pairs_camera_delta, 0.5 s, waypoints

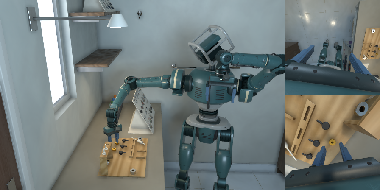R -187 307 1554, 1 94 34, -75 23 -62, 42. L 383 20 1185, 1 94 34, -94 -10 31, 110. Base. Camera 1683, -1 -94 -34

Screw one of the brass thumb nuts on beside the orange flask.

R: position x=+0 y=+46 z=+18 rotation rx=-0.1 ry=-0.3 rz=+0.2 | L: position x=+0 y=+0 z=+0 | base forward=+0 left=+0 turn_left=+0.0
